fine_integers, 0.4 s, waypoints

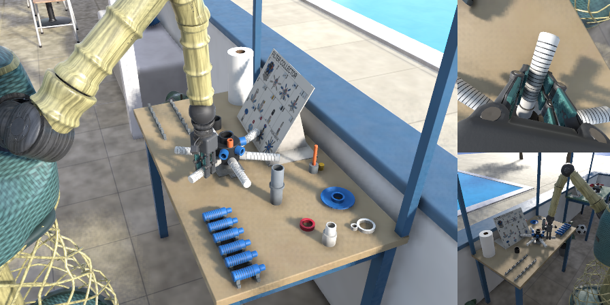R 543 -369 862, 0 0 -100, 12 99 0, 27. Base. Camera -446 -1095 1775, 69 44 -57, 53 -85 -2
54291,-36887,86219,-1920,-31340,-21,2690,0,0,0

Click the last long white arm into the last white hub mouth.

54297,-36891,86342,-1920,-31337,-26,3873,-17,0,-6
